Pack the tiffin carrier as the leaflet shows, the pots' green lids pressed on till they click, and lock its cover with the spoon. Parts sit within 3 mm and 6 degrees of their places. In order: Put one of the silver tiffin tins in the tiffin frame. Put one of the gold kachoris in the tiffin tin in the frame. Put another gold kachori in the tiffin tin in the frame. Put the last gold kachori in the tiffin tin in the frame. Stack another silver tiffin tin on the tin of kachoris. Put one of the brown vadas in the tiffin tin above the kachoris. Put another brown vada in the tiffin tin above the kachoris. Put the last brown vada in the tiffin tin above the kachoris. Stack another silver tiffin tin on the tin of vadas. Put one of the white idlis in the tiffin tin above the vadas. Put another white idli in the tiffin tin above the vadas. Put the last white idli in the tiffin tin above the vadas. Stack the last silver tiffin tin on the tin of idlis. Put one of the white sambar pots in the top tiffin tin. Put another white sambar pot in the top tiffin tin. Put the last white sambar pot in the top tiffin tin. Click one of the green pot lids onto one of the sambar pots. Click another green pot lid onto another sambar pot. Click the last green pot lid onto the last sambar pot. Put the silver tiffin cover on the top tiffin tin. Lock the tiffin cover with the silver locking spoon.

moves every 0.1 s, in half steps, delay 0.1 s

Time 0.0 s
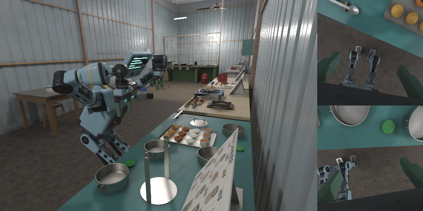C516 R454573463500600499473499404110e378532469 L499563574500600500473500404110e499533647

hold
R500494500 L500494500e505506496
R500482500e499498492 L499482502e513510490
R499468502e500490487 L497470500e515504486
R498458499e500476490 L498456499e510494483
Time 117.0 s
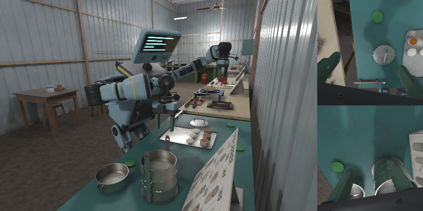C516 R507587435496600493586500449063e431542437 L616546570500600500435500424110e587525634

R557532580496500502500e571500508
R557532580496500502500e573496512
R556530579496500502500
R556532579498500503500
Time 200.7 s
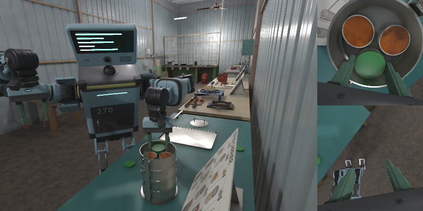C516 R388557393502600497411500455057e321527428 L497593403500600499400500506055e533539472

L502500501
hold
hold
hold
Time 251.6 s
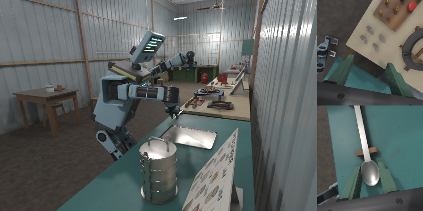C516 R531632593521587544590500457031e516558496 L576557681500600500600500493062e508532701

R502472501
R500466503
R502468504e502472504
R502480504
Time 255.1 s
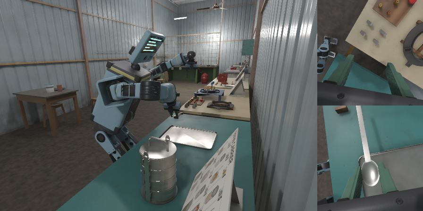C516 R527610542521587544590500457030e490542450 L577557673500600500600500491062e509532696

B501474486
R501500498 B500471485
B500469484
B500467483
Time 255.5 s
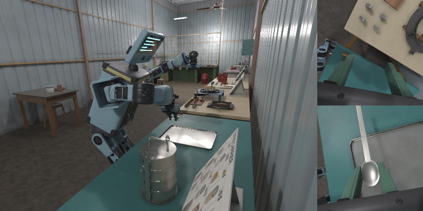C516 R523610526522587543589500453030e482542436 L579557654500600500599500487062e512532682

B500465481
B500464481
B501463480
B501462480
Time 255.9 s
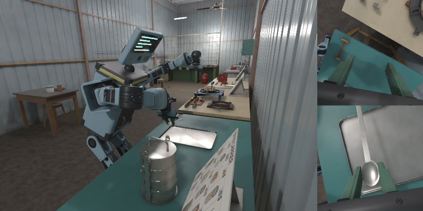C516 R517610506525587542586500449030e471542419 L580557631500600500598500481062e515532662

B500462480
B500464481
B500465482
B500467483
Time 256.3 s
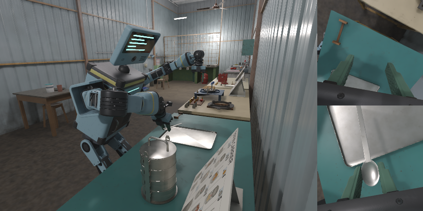C516 R509610485527587540582500443030e458542400 L580557605500600500597500475062e516532641

B500469483
B501472485
B501474487
B500478488
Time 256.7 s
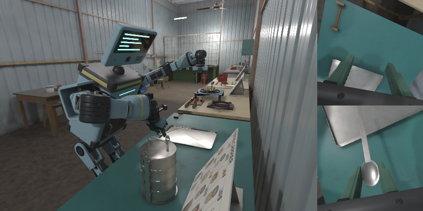C516 R502610468529587539580500440030e447542385 L579557585500600500596500471062e517532623

B500482490
B500486492
B500489495
B500494497
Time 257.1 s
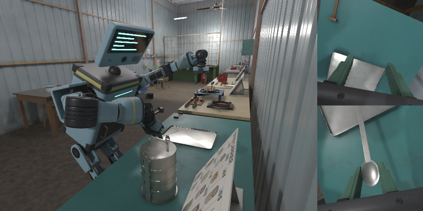C516 R498610458530587538578500437030e439542377 L578557573500600500595500468062e517532612

hold
hold
R500474503
R500446500501500498500
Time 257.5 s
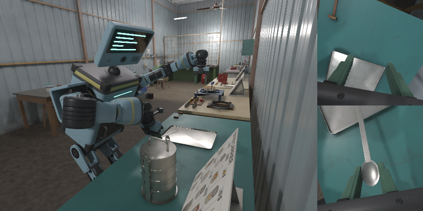C516 R497609458530587538578500437030e438542375 L578557572500600500595500468062e517532610

R498420499501498498500
R500404500503498500500e478454499
R500396500503498500500e477452500
R498400493502498497500e473460500
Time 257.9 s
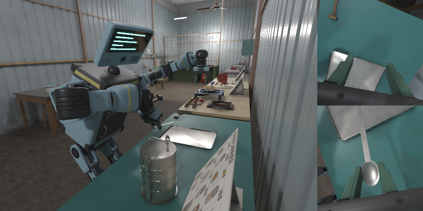C516 R498590457531587539578500438030e435535375 L578557572500600500595500468062e517532610

R489424474502498497500e458484486
R486442452504498498500e444496478
R478470426e427518468
R471486408503498500500e414532465
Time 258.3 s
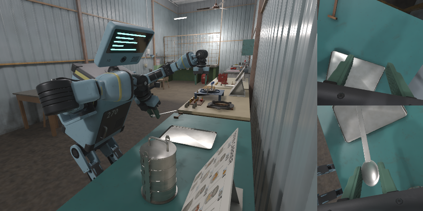C516 R495575450532585542579500439030e425530373 L578557572500600500595500468062e517532610

R467494400502498497500e407538471
R465494399502498497500e408534479
R467494400e414530485
R468494399501498498500e420524493
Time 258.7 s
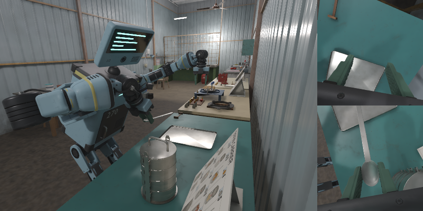C516 R487573428533584544580500440030e405537366 L578557572500600500595500468062e517532610

R468496399503498500500
R468494399503500500500
R468494399501500498500
R468494399501498498500
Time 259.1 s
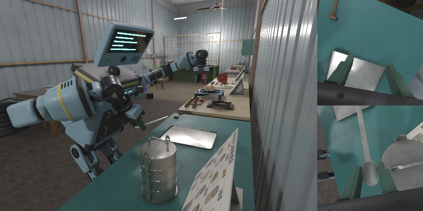C516 R480572405533583545580500441030e389543365 L578557572500600500595500468062e517532610

R468494399501498498500
R468494399502498497500
R468494399
R469494397501500498500
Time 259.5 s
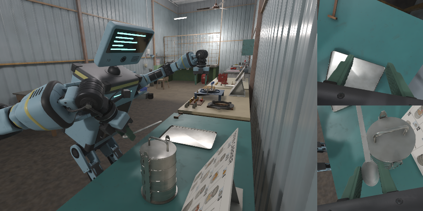C516 R472571383534581547581500442030e381547366 L578557572500600500595500468062e517532610

R469496397503500500500
R469496397
R469494397501498498500e511490498 Le501500498
R468494399
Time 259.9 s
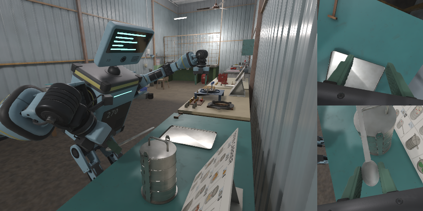C516 R464570360534580549582500443030e379548366 L578557572500600500595500468062e517532610

R469494397501500498500
R471500401501500498500
R478516419501498498500
R484538441
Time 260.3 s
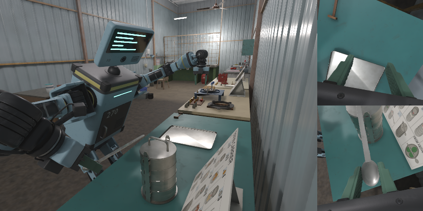C516 R457569339535578551582500443030e386545365 L578557572500600500595500468062e517532610

R494566465500500500500
R498584486501500498500
R499576494501498498500
R501552498
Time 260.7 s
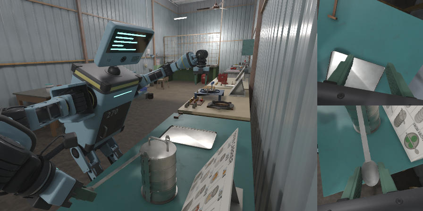C516 R455584332535578552583500444030e390548365 L578557572500600500595500468062e517532610

R502526501500500500500
hold
hold
hold
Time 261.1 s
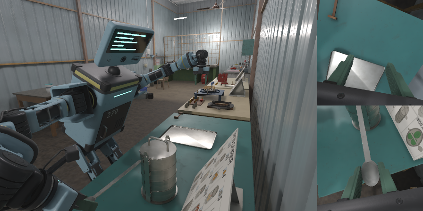C516 R455589332535578552583500445030e389551365 L578557572500600500595500468062e517532610

R506496502501500498500e505492496
R512492504
R514492508
R512496511
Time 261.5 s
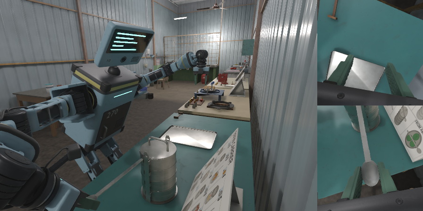C516 R457588333535577553583499445030e390549365 L578557572500600500595500468062e517532610

R509500514502500501500
R509500514
R509500514
R508498513
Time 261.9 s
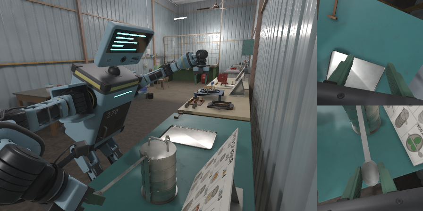C516 R459588336535577553583500445030e389549365 L578557572500600500595500468062e517532610

R504498508
hold
R500500500
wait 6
R513500520
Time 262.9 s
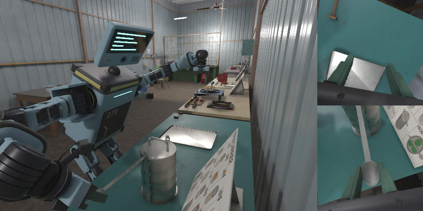C516 R460588337535577553583500445030e389550365 L578557572500600500595500468062e517532610

R526500542
R534500555
R537500560
R539500564
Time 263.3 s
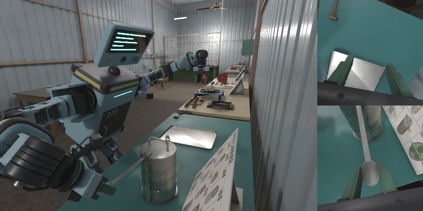C516 R465588345535577553583500445030e387550365 L578557572500600500595500468062e517532610

R541500566
R539500564e507496498
R537500560e512490497
R528498546
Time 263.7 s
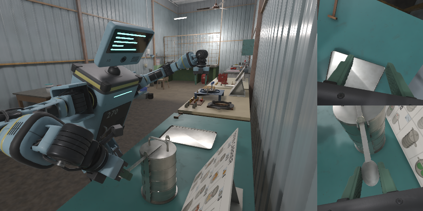C516 R474588359535577553583500444030e386550365 L578557572500600500595500468062e517532610

R519498532
R513500522
R510500517
R504500511
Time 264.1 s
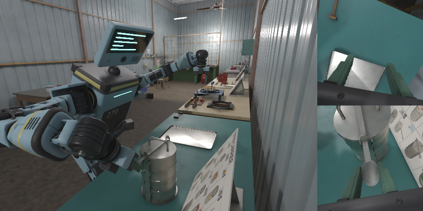C516 R479588366536577553583500444030e388549365 L578557572500600500595500468062e517532610

hold
hold
hold
R504500508500496500500
R506500515
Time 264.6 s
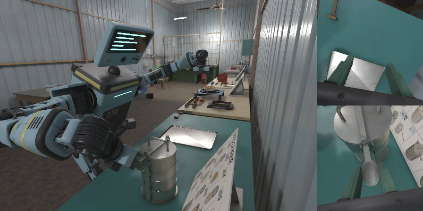C516 R480588368536577553583500444030e388549365 L578557572500600500595500468062e517532610

R508500519
R508500519
R508500516
R505500514
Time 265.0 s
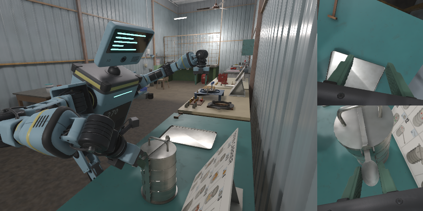C516 R482588371535577553583499445030e389549365 L578557572500600500595500468062e517532610

R503500510
hold
hold
hold
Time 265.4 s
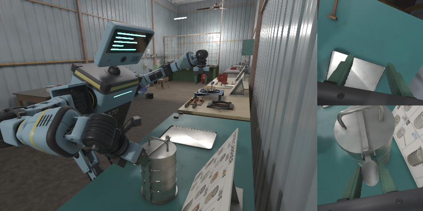C516 R483588372535577553583499445030e390549365 L578557572500600500595500468062e517532610

R499500502502498501526
hold
R499500502500498500500
hold
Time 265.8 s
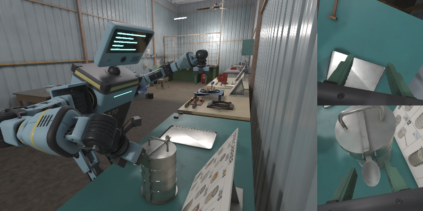C516 R483588373535577554584500445056e390549365 L578557572500600500595500468062e517532610

R496492492497500500500
R490480483496500502500
R485466476491500506500
R485460476484500511500
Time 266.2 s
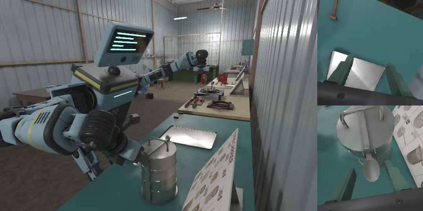C516 R482585370534579552584500446056e390549365 L578557572500600500595500468062e517532610

R490454483478500513500
R494450488471498518500
R494448491467498520500
R495448494466500522500e534458505
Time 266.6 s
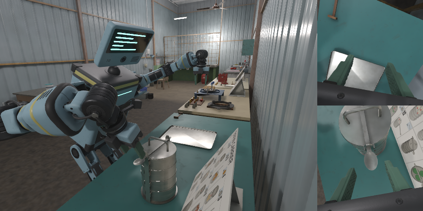C516 R479575367523590537584500446056e393544365 L578557572500600500595500468062e517532610

R495450494468500519500e532454507
R496456495472500517500e530464507
R498470496480500513500
hold
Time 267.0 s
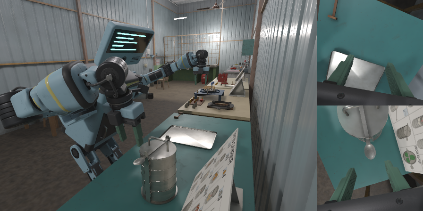C516 R478565366511598516584500446056e400536366 L578557572500600500595500468062e517532610

hold
R498500499
hold
hold
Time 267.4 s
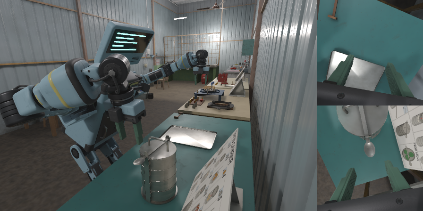C516 R478564365509599514584500446056e401535366 L578557572500600500595500468062e517532610

hold
hold
hold
hold
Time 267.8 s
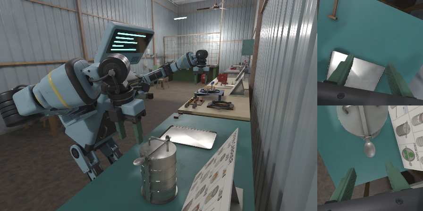C516 R478564365509599514584500446056e401535366 L578557572500600500595500468062e517532610

hold
hold
hold
hold
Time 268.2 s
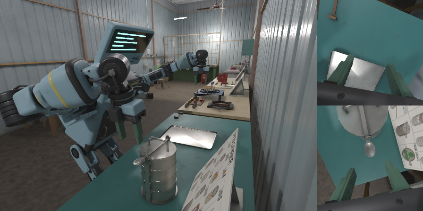C516 R478564365509599514584500446056e401535366 L578557572500600500595500468062e517532610

done
